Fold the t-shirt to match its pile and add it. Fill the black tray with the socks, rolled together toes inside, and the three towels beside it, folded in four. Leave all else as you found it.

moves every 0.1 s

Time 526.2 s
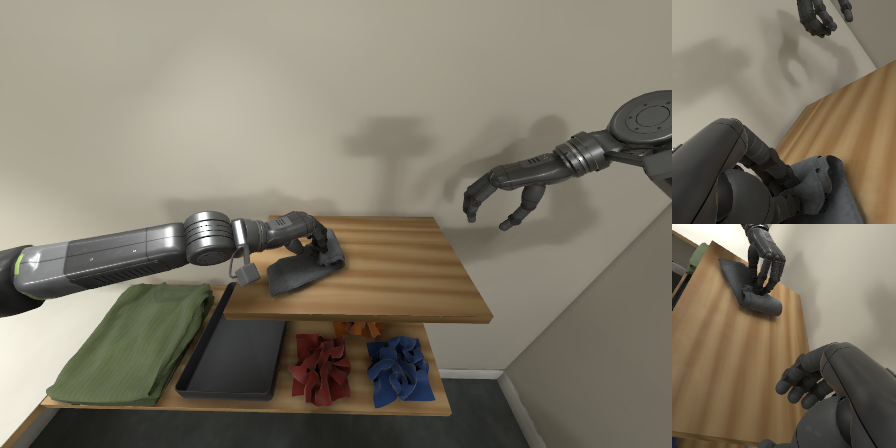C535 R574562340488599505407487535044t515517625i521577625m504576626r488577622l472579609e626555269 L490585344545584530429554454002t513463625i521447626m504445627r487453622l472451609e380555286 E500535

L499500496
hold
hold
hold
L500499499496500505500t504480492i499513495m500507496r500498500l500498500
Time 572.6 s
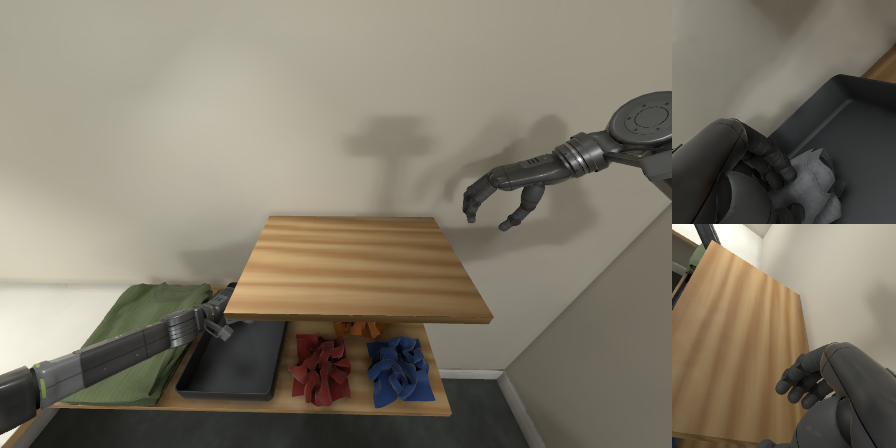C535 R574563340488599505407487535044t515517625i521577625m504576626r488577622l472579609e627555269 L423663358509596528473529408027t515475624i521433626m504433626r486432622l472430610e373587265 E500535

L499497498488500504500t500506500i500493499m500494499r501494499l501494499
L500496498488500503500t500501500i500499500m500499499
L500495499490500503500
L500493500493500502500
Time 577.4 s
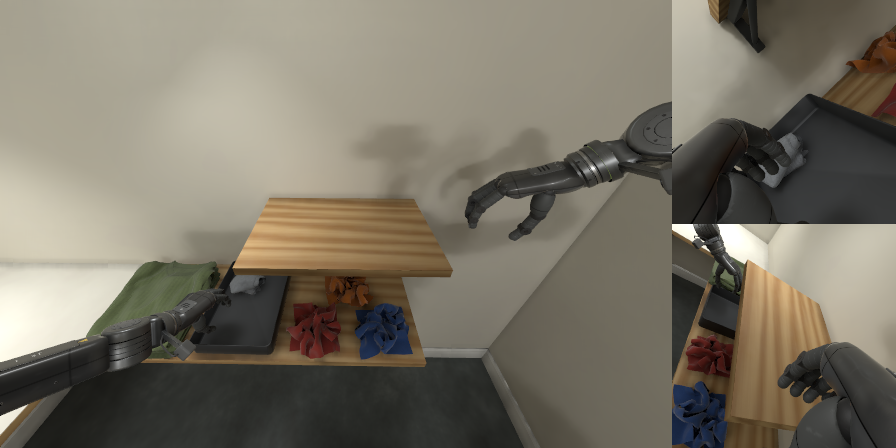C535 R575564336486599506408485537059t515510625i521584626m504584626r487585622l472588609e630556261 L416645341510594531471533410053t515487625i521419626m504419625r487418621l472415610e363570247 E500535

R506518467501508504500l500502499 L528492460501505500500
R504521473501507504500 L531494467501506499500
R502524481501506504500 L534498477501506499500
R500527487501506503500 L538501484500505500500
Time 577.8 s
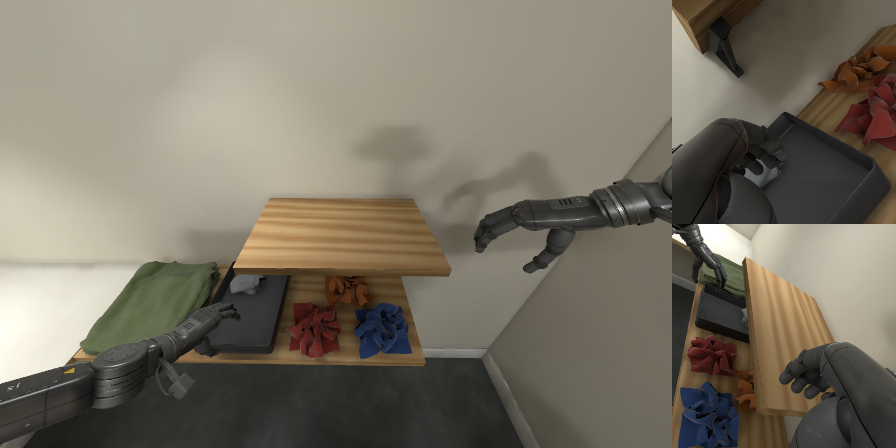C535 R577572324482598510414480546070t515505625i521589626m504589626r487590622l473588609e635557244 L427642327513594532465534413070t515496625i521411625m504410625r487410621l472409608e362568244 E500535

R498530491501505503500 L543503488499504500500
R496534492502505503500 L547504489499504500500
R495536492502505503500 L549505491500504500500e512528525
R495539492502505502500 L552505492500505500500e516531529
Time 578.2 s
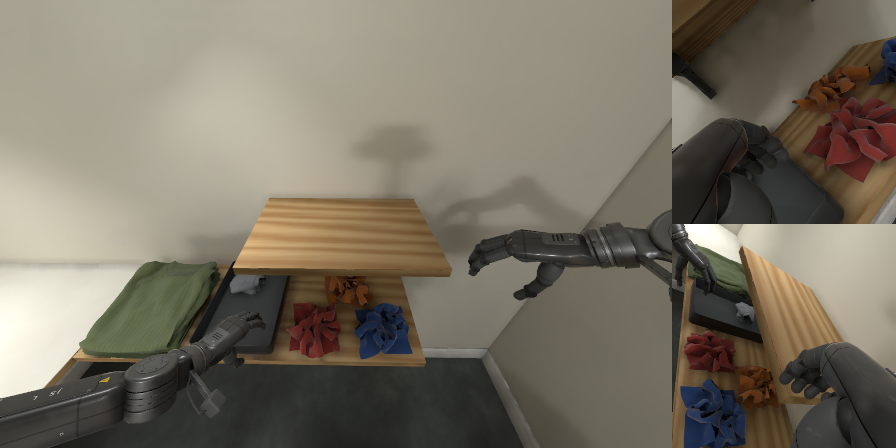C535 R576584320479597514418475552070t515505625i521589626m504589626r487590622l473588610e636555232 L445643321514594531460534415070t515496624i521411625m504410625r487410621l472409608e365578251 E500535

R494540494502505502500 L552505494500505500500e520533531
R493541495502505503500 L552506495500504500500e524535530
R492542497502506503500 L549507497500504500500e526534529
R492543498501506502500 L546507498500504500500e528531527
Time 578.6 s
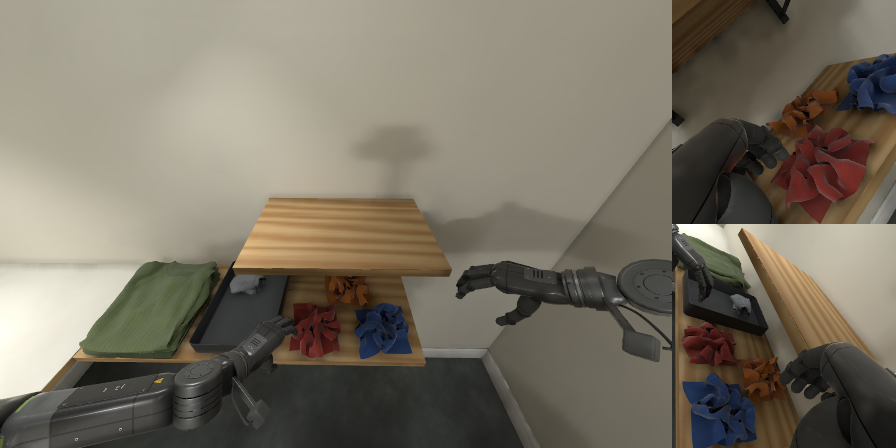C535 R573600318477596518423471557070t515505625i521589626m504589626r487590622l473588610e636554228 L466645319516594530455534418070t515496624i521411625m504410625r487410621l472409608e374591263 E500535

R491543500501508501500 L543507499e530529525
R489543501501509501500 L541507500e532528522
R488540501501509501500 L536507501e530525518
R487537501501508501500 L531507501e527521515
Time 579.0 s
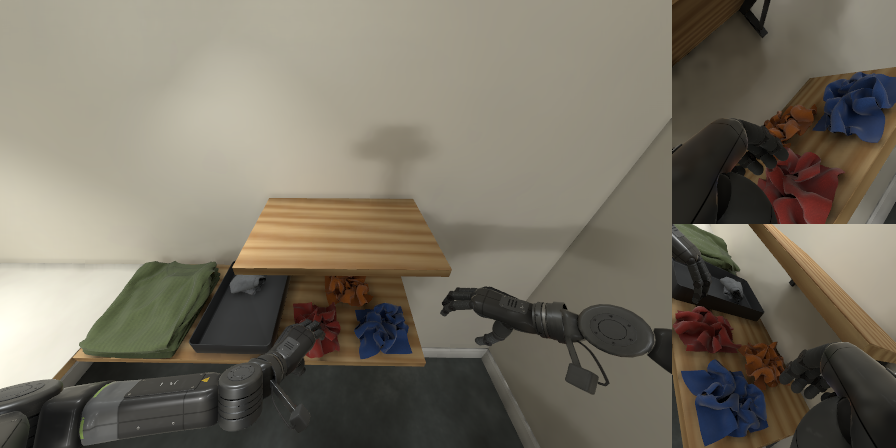C535 R569620318477595522431468565070t515505625i521589626m504589626r487590622l473588610e636556231 L484649318517594530452534419070t515496624i521411625m504410625r487410621l472409608e386602272 E500535

R488532502501507500500 L526507501e524517512
R490524501501505500500 L519506501
R492518501501504500500 L514504501
R494516501501504500500 L511503501
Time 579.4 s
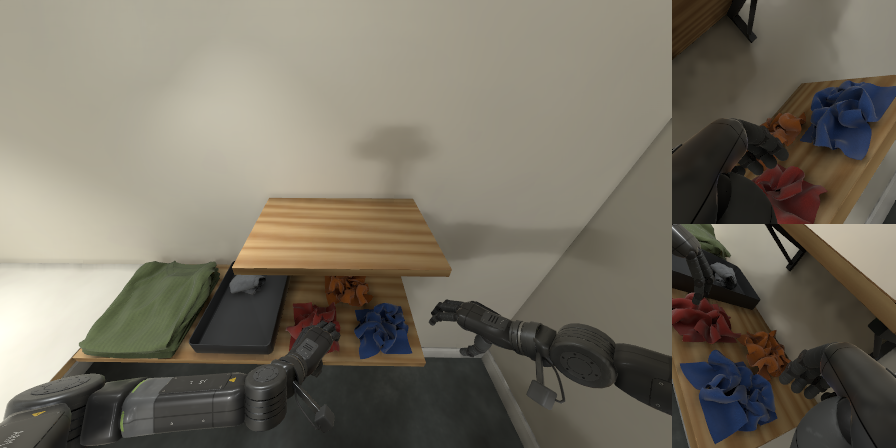C535 R565631318478594524437467570070t515505625i521589626m504589626r487590622l473588610e635560236 L493652319517594530452534419070t515496624i521411625m504410625r487410621l472409608e394608276 E500535

R493516502501504500500 L512503500
R494516502500504500500 L512503500
R492519502500504500500 L514505501
R492523503501505500500 L516506502
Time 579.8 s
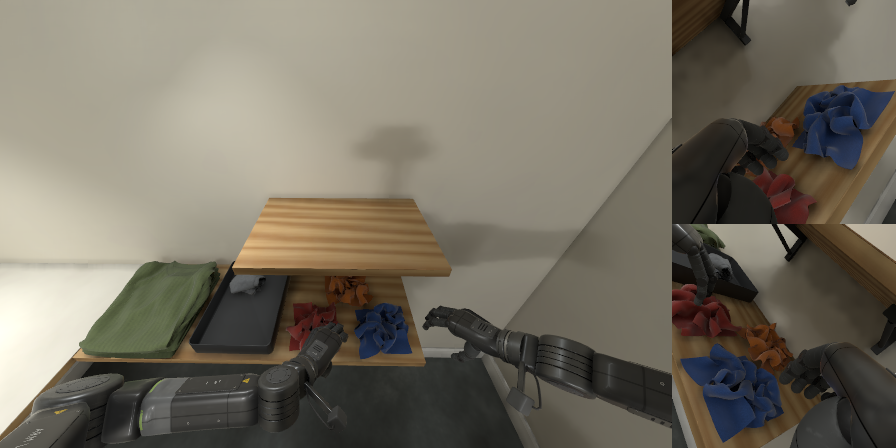C535 R563638319479594526441467573070t515505625i521589626m504589626r487590622l473588610e635565240 L499653319517594530452534419070t515496624i521411625m504410625r487410621l472409608e399611277 E500535

R491527503501506500500 L518508502
R490531505501507501500 L521510502e521509506
R488537507500507500500 L524515503e525510506
R488541509500506500500 L524518505e526511505
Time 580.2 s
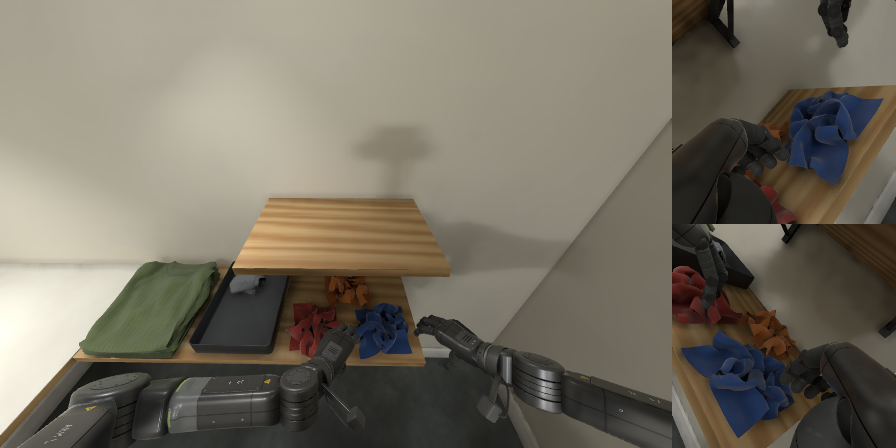C535 R559651321481594528448466578070t515505625i521589626m504589626r487590622l473588610e632578242 L507658320517594530452534419070t515496624i521411625m504410625r487410621l472409608e408615280 E500535

R489537511500506500500 L522519506e523511502
R491530509501505499500 L517517505e519508501
R493522507501504499500e488528498 L512513504
R495514505e491519498 L507508502
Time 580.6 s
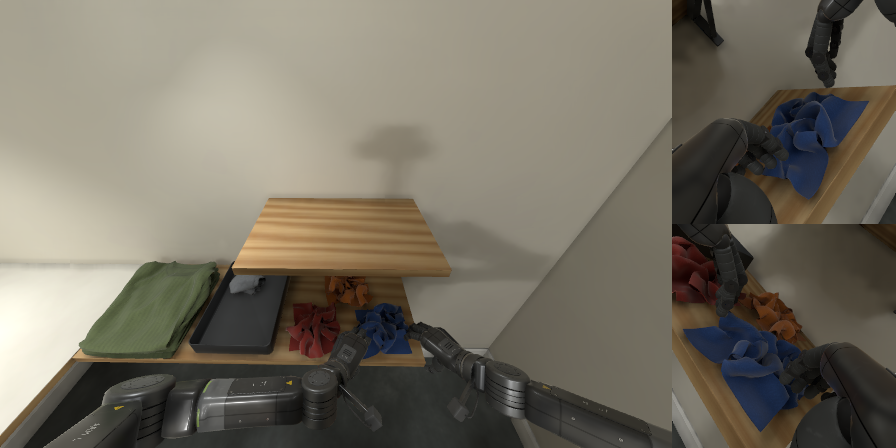C535 R556664325483594530453466581070t515505625i521589626m504589626r487590622l473588610e626593243 L515665322517594529452534419070t515496624i521411625m504410625r487410621l472409608e416619280 E500535

R497507502500501500500
L500500500
hold
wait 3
R498498501 L499499501
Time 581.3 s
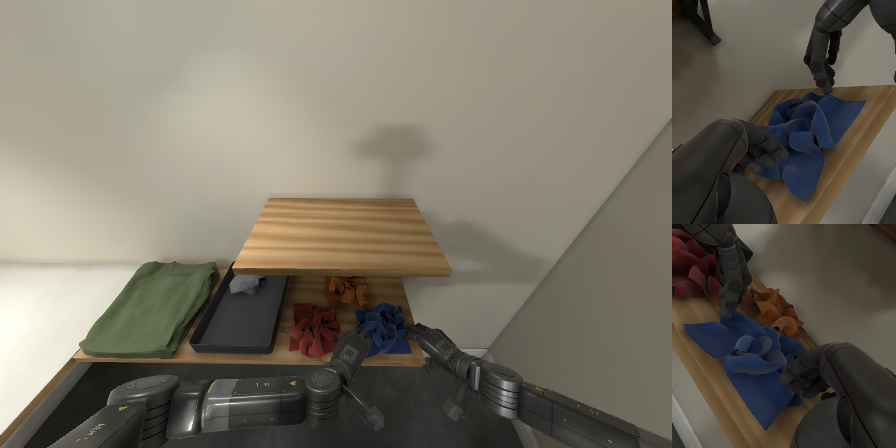C535 R555666325483594530454466582070t515505625i521589626m504589626r487590622l473588610e625595242 L516666322517594530452534419070t515496624i521411625m504410625r487410621l472409608e417619280 E500535

hold
hold
hold
R499502500t500502500i500498500m500498500r500499500l500501500 L499502500t500498500i500502500m500502500r500503500l500503501
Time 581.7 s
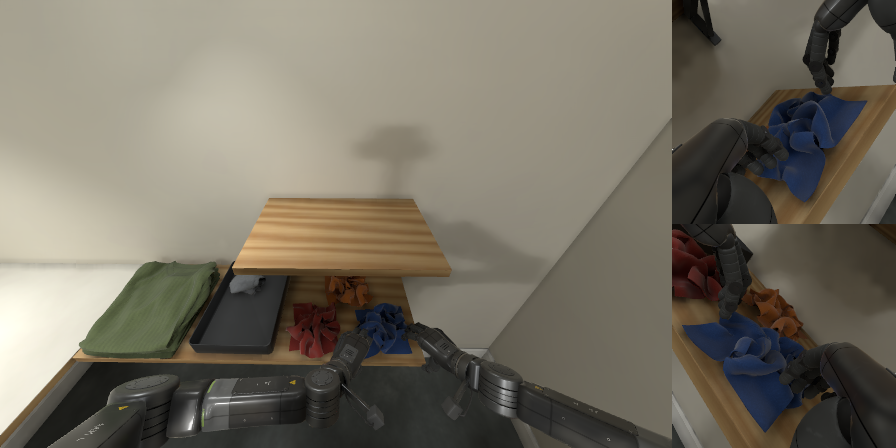C535 R555666326483594530453465582070t515505625i521589626m504589626r487590622l473588610e625595243 L515666323517594530452534419070t515496624i521411625m504410625r487410621l472409608e417619280 E500535

R499505500i500499500m500499500r500496500 L500505501i500501500m500501500r500504500
R498509501t500506500i500497500m500498500l499500500 L501509502t500491500i500504500m500502500
R498511502t500503500i500497500m500497500 L501511502500500499500t500497500m500503500
R498512502t500504500i500498500m500498500 L501512502t500493500i500504500l500501500
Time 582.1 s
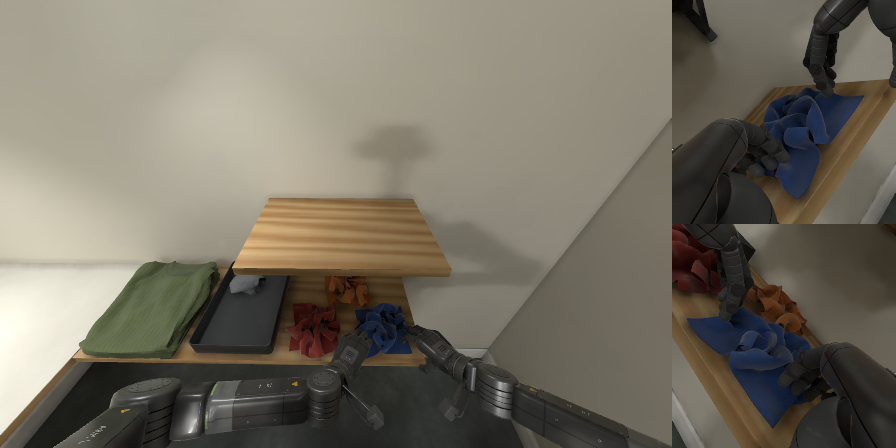C535 R554670326483594530454466582062t516509625i521586625m504586626r488586622l472587610e624598243 L516670323517594530453534419061t515490625i521415625m504413625r487414621l472412609e418620279 E500535

R498512502t499500500i500499500m500498500 L501512502t500502500i500501500
R498511501i500499500 L501511502
R498509501 L501509502t500503500i500499500
R498506501t500499500 L501506501
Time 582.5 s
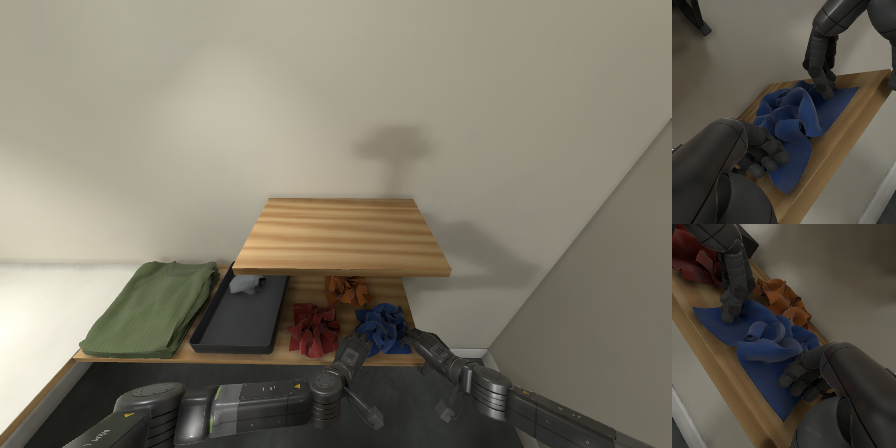C535 R554674327483594530454466582061t515509625i521585625m504585626r488586622l472588610e622601242 L517674324518594530453534419062t515491625i521415625m504414625r487414621l472412609e419622278 E500535

R498504501499500500500 L500505501
R499502501
hold
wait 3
R499500500 L500500500
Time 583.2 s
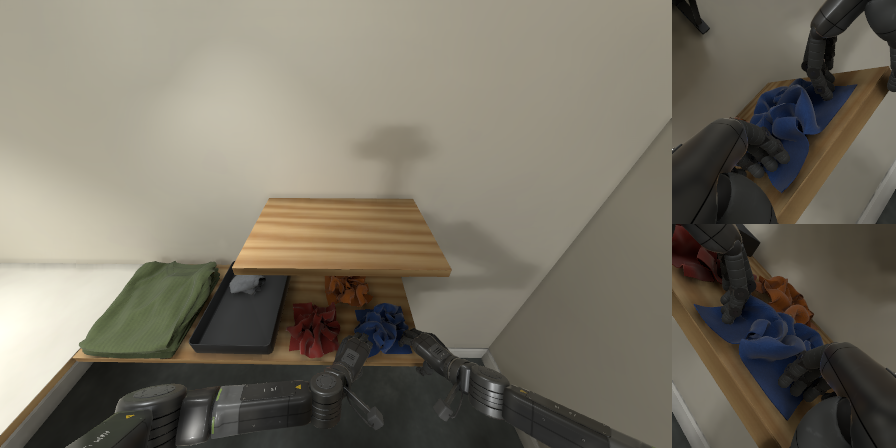C535 R554675327483594529454466582062t515509625i521585625m504585626r488586622l472588610e621602243 L517675324518594530453534419062t515492625i521415625m504414625r487414621l472412609e420622278 E500535

L500501500
R499501500 L500501500
R500501499501500500500 L499501500501500499500
R501502497503500501500 L498501498502500499500
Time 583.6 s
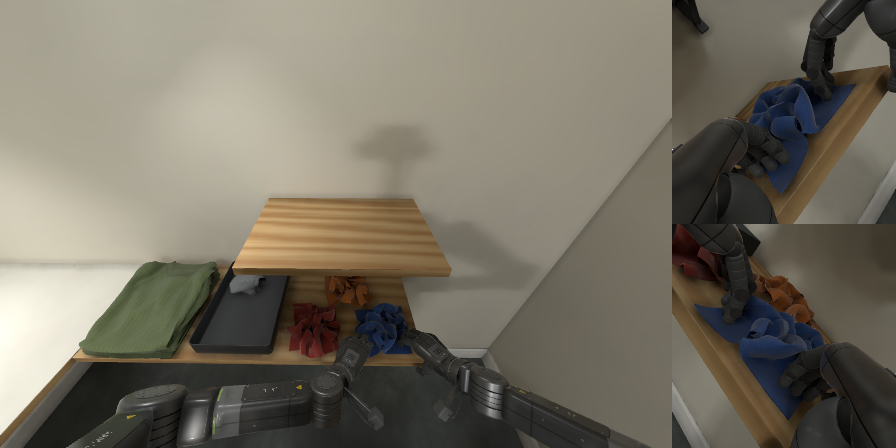C535 R554676327483594529454466582062t515509625i521585625m504585626r488586622l472588610e621603243 L517676324518594530453535419062t515492625i521415625m504414625r487414621l472412609e420622277 E500535

R502502495505500502500 L497502497504500498500
R502503493506500503500 L496503495505500497500
R503503492506501503500 L496504494506500497500
R504503492506501503500 L496503494506500496500
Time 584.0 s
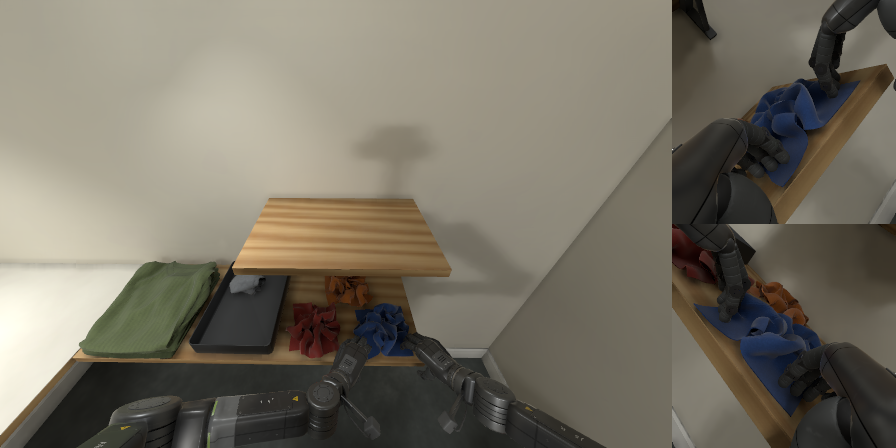C535 R555677325479591536455458579062t515509625i521585625m504585626r488586622l472588610e617608233 L516677323521591536454541421062t515492625i521415625m504414625r487414621l472412609e419624273 E500535

R504503492506500503500 L496503494506500496500
R504504492507500504500 L495504495507500496500
R504504492507500504500 L496505495507500496500
R505504492507500504500 L496504495507500496500
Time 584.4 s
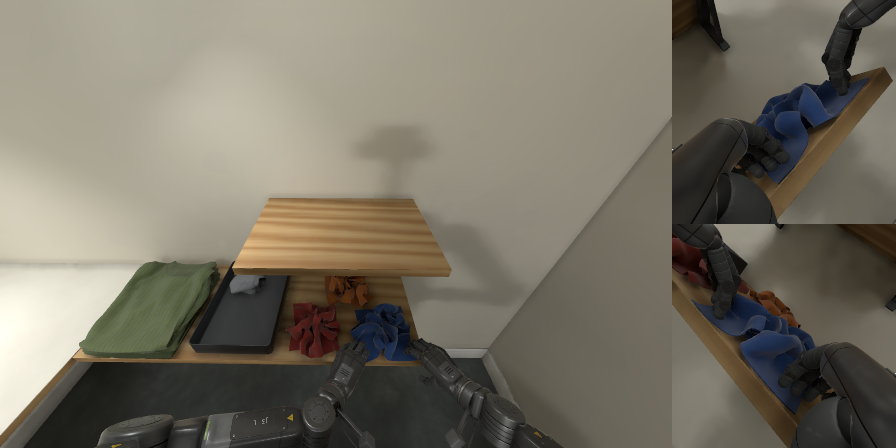C535 R557678322475586544458449575062t515509625i521585625m504586626r488586622l472588610e610615221 L515679321526586544456551426062t515492625i521414625m504414625r487414621l472412609e417627268 E500535

R504504492506500503500 L496504495506500496500
R503504493506500503500 L496504495506500496500m500501500
R503504494505500503500 L497504496505500497500i500501500
R502504496504501503500 L497503496504500497500m500502500
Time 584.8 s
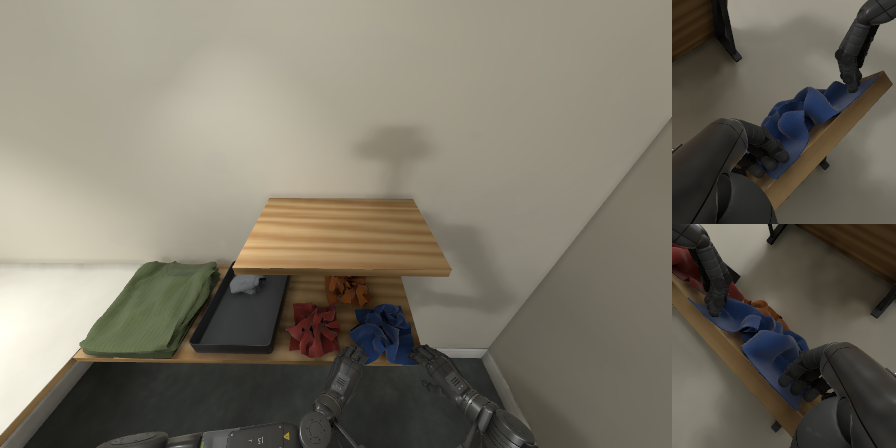C535 R558679320471581551460442570062t515509625i521586625m504586626r488586622l472588610e602620213 L514680320530581550459558430063t515492625i521414625m504413625r487414621l472412609e416629263 E500535

R501503497503501502500m500498499 L498503498503500498500i500502500
R500502499
Lm500503500
Ri499497500m501497500 Li500503500
hold
Lm500504500
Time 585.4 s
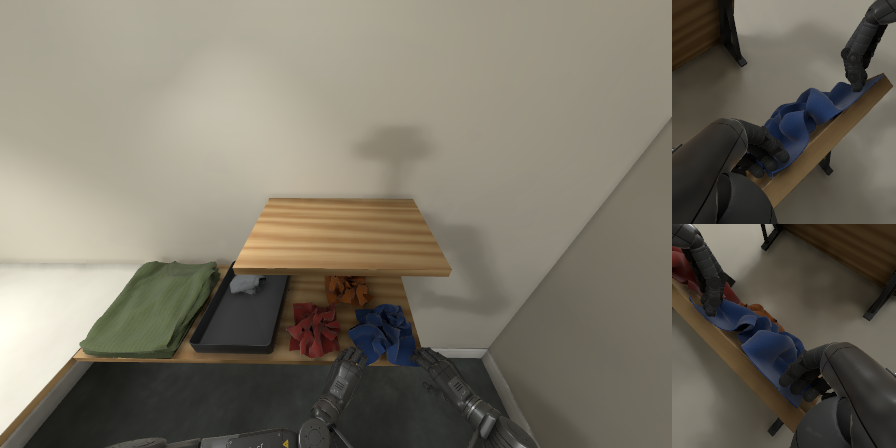C535 R559680319470578555462438568063t515509625i521586625m504586625r488586622l472588610e599622211 L514680319532578554460562433063t515492625i521414625m504414625r487414621l472412609e417630262 E500535

Ri500497500m500497500 Li500503500
Ri500496500
Rt500502500m500496500r500498500l500499500 Lt500498500i500504500m500504500r500503500l500502500
R499500502499499500500t500504500i500494500m500495500r500495500l500497500 L500500501t500496500i500506500m500506500r500505500l500505500
R499499502 Lt500496500m500505500r500505500
R498498503t500504500m500495500r500495500l500497499 L500499502500500500500t500496500m500505500r500505500l500504500
R498498503500500500500t500504500i500495500m500495500r500495500l500497499 Lt500496500i500505500m500505500r500505500l500504500
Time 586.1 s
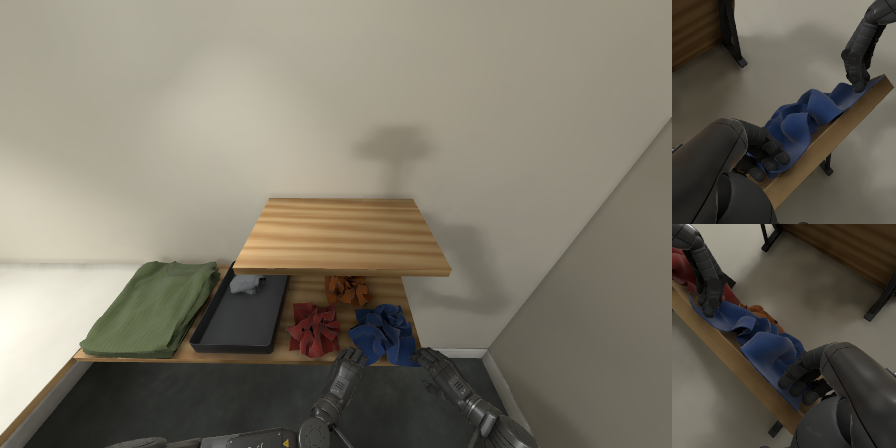C535 R559679319469578554461438568056t515512625i521583625m504583625r488581622l472584610e600622212 L514680320532578554460562433056t515488625i521417625m504416626r487420621l472418609e417630262 E500535

Ri500495500m500495500r500495500l500496500 L500499502t500496500i500505500m500505500r500505500l500504500
R498498502t500504500i500495500m500495500r500494499l500494500 L500499502t500496500i500505500m500505500r500505500l500504500
R498498502t500504500i500495500m500495500r500494499l500494500 L500498502500500500500t500496500i500505500m500506500r500505500l500504500
R498498503500500500500t500504500i500495500m500495500r500495500 L500498502t500496500i500505500r500505500l500504500
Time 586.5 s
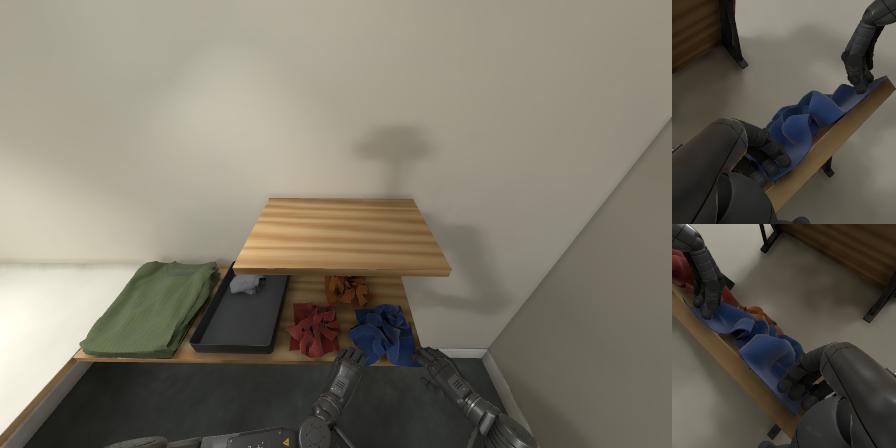C535 R558679320469578555461437568048t515516625i521579625m504579625r488575622l472578609e600622212 L514679320532578554460563433049t515484625i521420625m504419626r487425621l472422609e417629262 E500535

R498498503t500504500i500495500m500495500r500495500l500495500 L500498502t500496500i500505500m500506500r500505500l500504500
R498498502t500504500i500495500m500495500r500496500l500494500 L500498502t500496500i500505500m500506499r500505500l500504500
R499498502500500500500t500504500i500495500m500495500r500495500 L500498502500500499500t500496500i500505500m500506499r500505500l500504500
R499498502t500505500i500495500m500495500r500495500l501495500 L500498502t500495500i500505500m500506499r500505500l500505500
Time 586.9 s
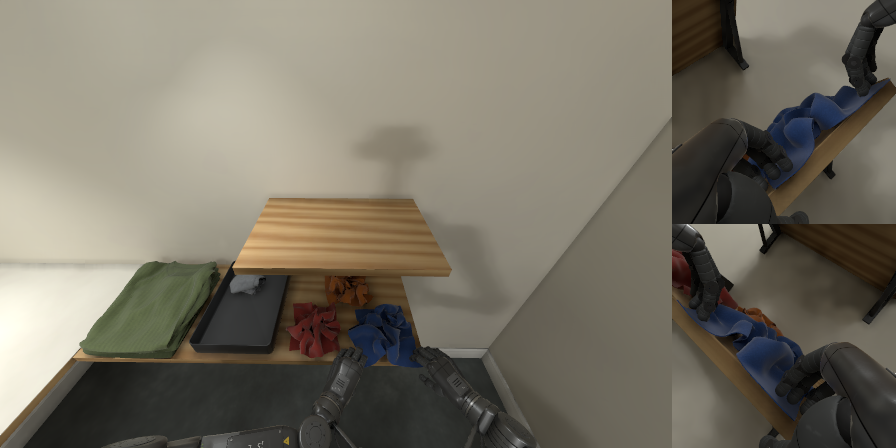C535 R558678320469578555462437567038t515521625i521574626m504574626r488568621l472571609e600622212 L515678320532578554461563433038t515479625i521426626m504425625r487432621l472428609e417629263 E500535

R499498502501500500500t500505500i500494500m500494500r500495500l501495500 L500498502t500495500i500506500m500505500r500505500l500505500
R498498502t500505500i500494500m500494500r500495500l500495500 L500498502501500500500t500495500i500506500m500505500r500499500l500505500
R498498502t500505500i500494500m500494500r500495500l500495500 L500498502t500495500i500506500m500505500r500498500l501506500
R498498502t500505500i500493500m500494500r500495500l500495500 L500498502t500495500i500506500m500505500l501506500
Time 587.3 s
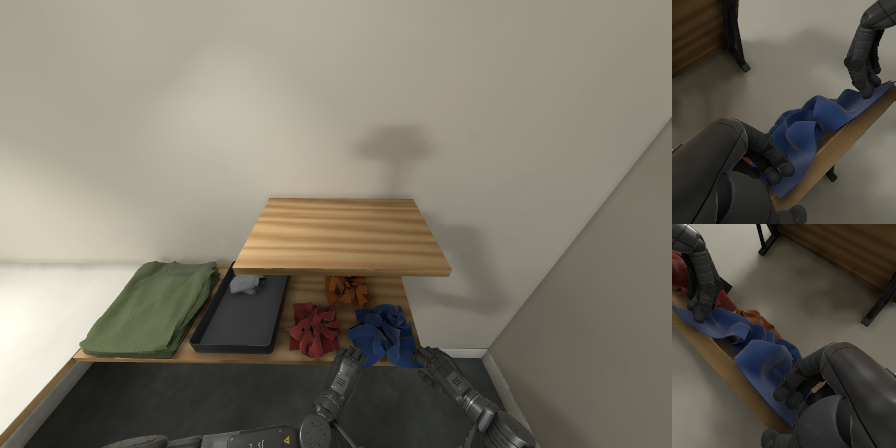C535 R558677321469577556462436567026t515527625i521568626m504569626r488562622l472565609e599622212 L515677321532577555461564434027t515473625i521431626m504430626r487433622l472434609e417629263 E500535

R499498502t500505500i500493500m500494500r500495500l500495500 L500498502t500495500i500507500m500506500l500506500
R499498502500500501500t500505499i500493499m500493499r500495500l500495500 L500498502500500499500t500495500i500507500m500506500l500506500
R498498502t500505500i500492499m500493499r500495500l500495500 L500498502t500495499i500508499m500506499l500506500
R498497502t500505500i500492499m500493499r500495500l500495500 L500498502t499495499i500508499m500506499l500506500
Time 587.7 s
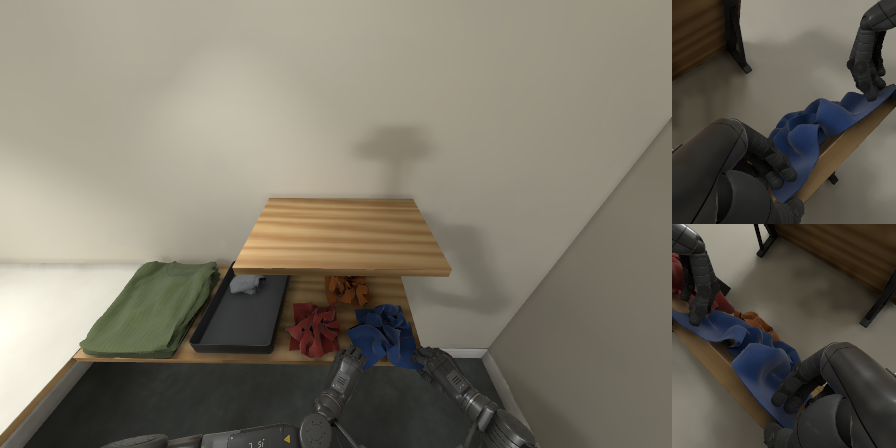C535 R558676321468577556462436567016t515532624i521563626m504564626r488557622l472560609e600622213 L515676321533576555461565434017t516468625i521437626m504435626r487433622l472441610e417629263 E500535

R498497502501500500500m500494499r500495500l500495500 L500497502501500500500t499495500i500508499m500506499l500506500
R499497502t499505500i500493500m500494500r500495500l500495500 L500497502t500497500i500507499m500505500l500506500
Rt499505500i500494500m500494500r500495500l500495500 Lt500497500i500507499m500505500l500506500
R499498501t500505500i500493500m500495500r500496500l500495500 L500498501t500496500i500506500m500505500
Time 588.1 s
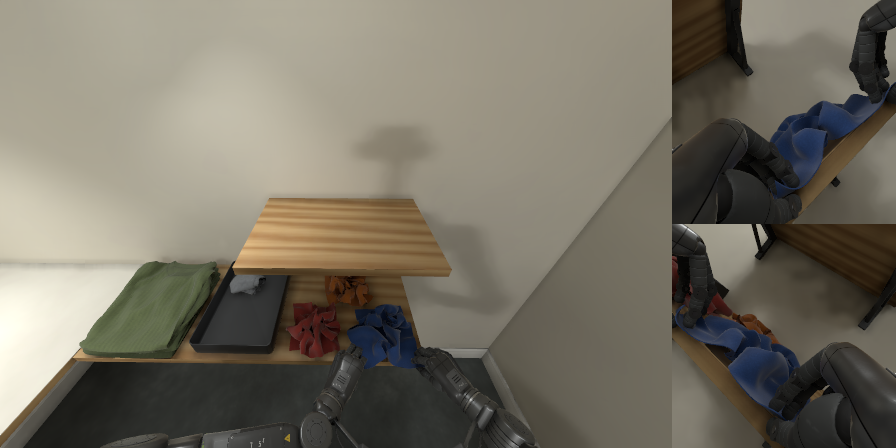C535 R557675322468576557462435566004t515537625i521556626m504557626r487551622l472553609e600622212 L516675322533576556461565435005t515463624i521444626m504442625r487433622l472448610e417629263 E500535

R499498501t500506500i500492498m500493499r500497500 L499498501t500496500i499506500m500505500
R499499500t500507500i500492498m500493499 Lt500495500i499507499m500506500
Rt500508499m500492499 Lt500493500i499507498m500506500
R500500500t500508498i499495499m500496498 L499500500t500491499i500506498m500507499
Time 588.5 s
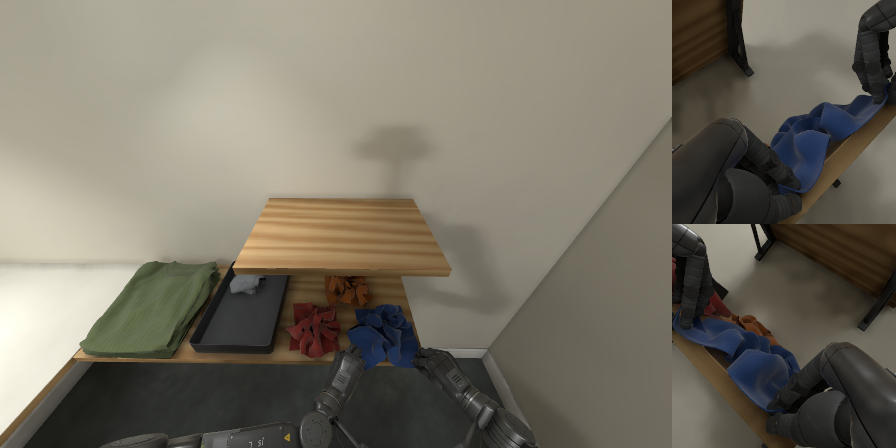C535 R557674322468576557462435566000t515539626i522552626m504554627r487547622l472549609e600622212 L516675322533576556461565435001t515463626i521448626m504446627r487433622l472452610e417629263 E500535

Rt501518494i499489496m500491496 Lt500495499i500504499m501504499
Rt502527490i498485494m501489495 Lt501486495i499509497m501506497r500501500
Rt502529489i498484493m501489495 Lt502478491i498512495m501508495r500502499
Lt503473489i498515494m501510495r500503499
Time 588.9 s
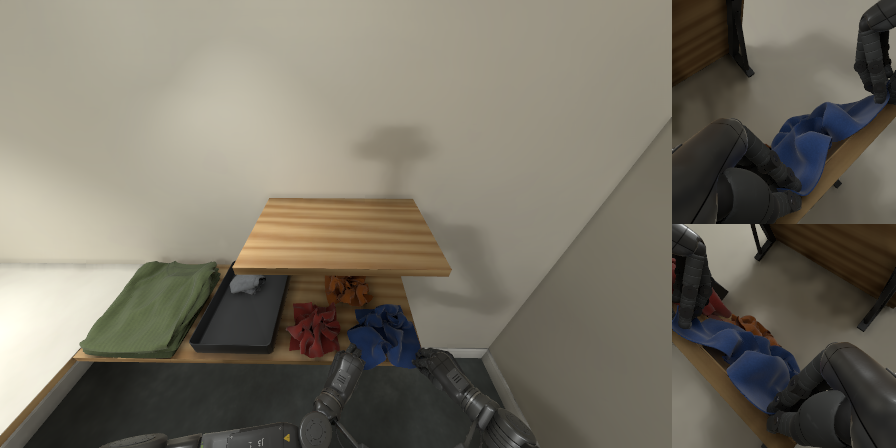C535 R557674322468576557462435566000t515541626i521551626m503552627r487547622l472549609e600622212 L516675322533576556461565435000t515461626i521449626m504447627r487433621l472452610e417629263 E500535

hold
Rt502529489
hold
Rm502490495 Lr500501500
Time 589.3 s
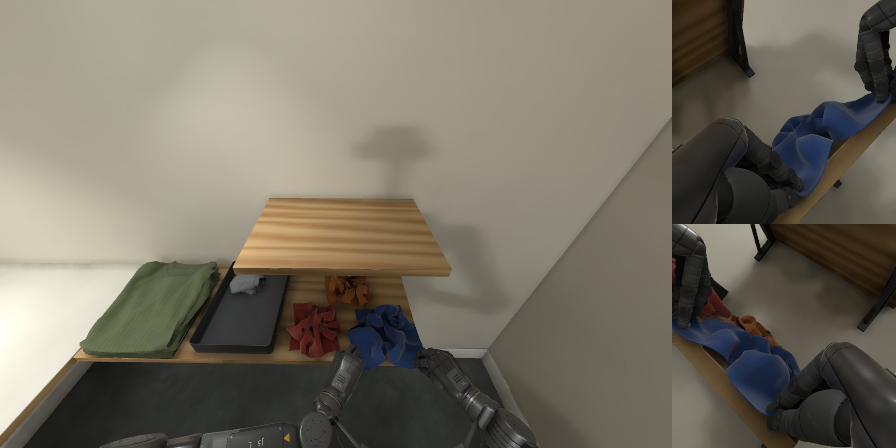C535 R557674322468576557462435566000t515541626i522550625m503552627r487547622l472549609e600622212 L516674322533576557461565435000t514457625i524450625m504448626r487435621l472452610e417629263 E500535

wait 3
Lr500501500
hold
hold
Re508496505 Lr500501500
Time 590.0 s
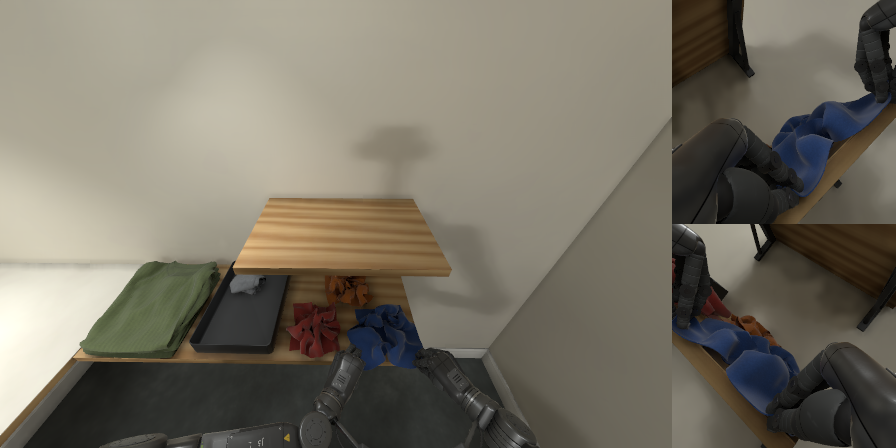C535 R557674322468576557462435566000t515541626i522550625m505552627r487547622l472549609e600622212 L516674322533576557461565435000t514457625i524450625m504449626r487437621l472452610e417629263 E500535

Re513492508
Re515491510
Re512492509
Re512492509
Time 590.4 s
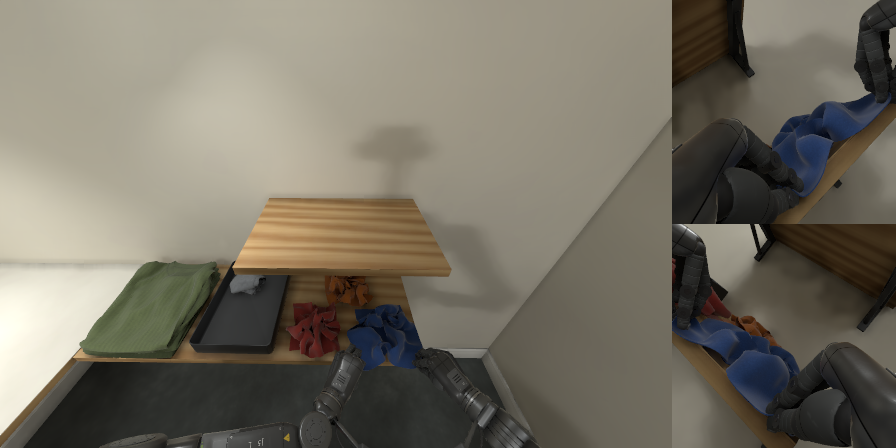C535 R557674322468576557462435566000t515541626i522550625m505552627r487547622l472549609e605618215 L515674322533576557461565435000t514457625i524450625m504449626r487438621l472452610e417629263 E500535

Re511493509 Lr500501500
Re511493510
Re511492510
Re511492511
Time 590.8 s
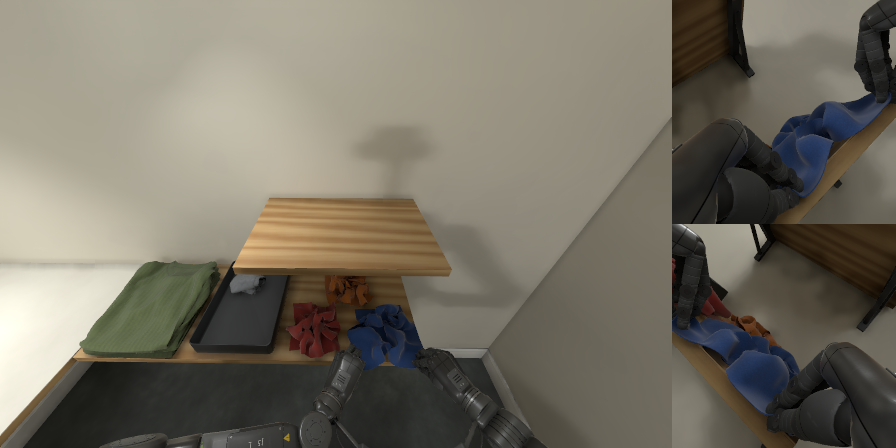C535 R557674322468576557462435566000t515541626i522550625m505552627r487547622l472549609e610615219 L515674322533576557461565435000t514457625i524450625m504449626r487439621l472452610e417629263 E500535

Re511491512
Re511491513
Re511490514
Re511490515
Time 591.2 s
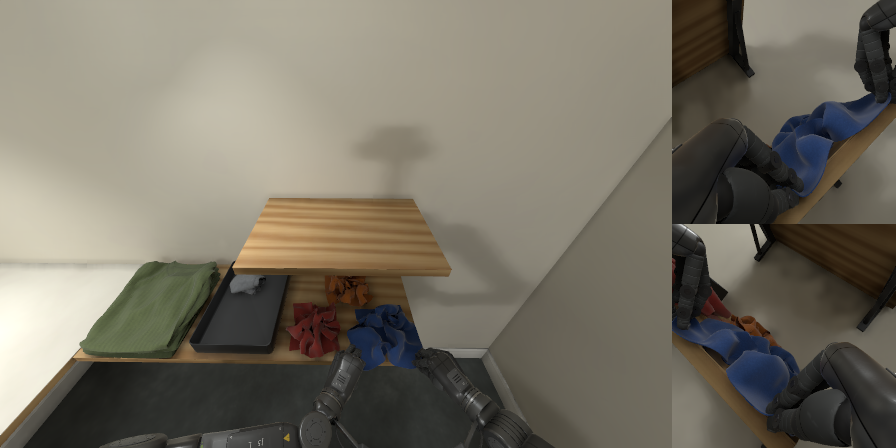C535 R557674322468576557462435566000t515541626i522550625m505552627r487547622l472549609e614612223 L515674322533576557461565435000t514457625i524450625m504449626r487439621l472452610e416629263 E500535

R499501501e511489517
R499499500e510489514 L499499500
R500492499499499500500e509489504 L498491499
R501482498e509488496 L496481498498501500500
